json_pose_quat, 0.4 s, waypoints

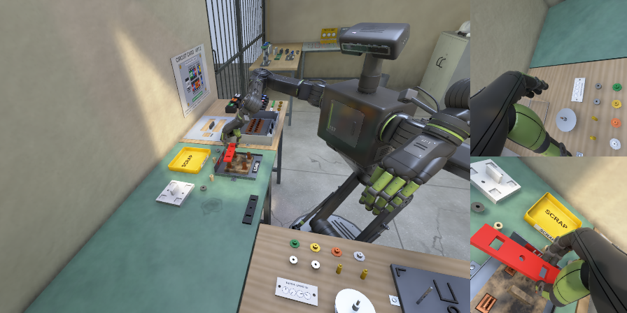R 475 -267 973, 3 5 -100, 86 -51 0, 28, tips 15 26 124, 23 69 125, 7 69 125, -10 42 57, -21 41 52. L 336 371 1172, 0 0 -100, -100 0 0, 96, tips 15 12 123, 21 -106 124, 4 -106 125, -13 -107 122, -28 -104 102. Base. Camera 737 584 1537, -25 -78 -58, -93 36 -8
{"right": {"position": [0.475, -0.267, 0.973], "rotation": [0.014, -0.869, -0.494, -0.023], "gripper": 0.028, "thumb": [0.015, 0.026, 0.124], "index": [0.023, 0.069, 0.125], "middle": [0.007, 0.069, 0.125], "ring": [-0.010, 0.042, 0.057], "little": [-0.021, 0.041, 0.052]}, "left": {"position": [0.336, 0.371, 1.172], "rotation": [0.000, 0.707, -0.707, 0.000], "gripper": 0.096, "thumb": [0.015, 0.012, 0.123], "index": [0.021, -0.106, 0.124], "middle": [0.004, -0.106, 0.125], "ring": [-0.013, -0.107, 0.122], "little": [-0.028, -0.104, 0.102]}, "base": [0.000, 0.000, 0.000]}

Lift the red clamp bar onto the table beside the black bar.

{"right": {"position": [0.512, -0.195, 0.974], "rotation": [0.016, -0.826, -0.563, -0.023], "gripper": 0.013, "thumb": [0.018, 0.057, 0.112], "index": [0.021, 0.052, 0.120], "middle": [0.006, 0.052, 0.119], "ring": [-0.011, 0.042, 0.056], "little": [-0.022, 0.042, 0.051]}, "left": {"position": [0.337, 0.372, 1.171], "rotation": [0.001, 0.707, -0.707, 0.000]}}
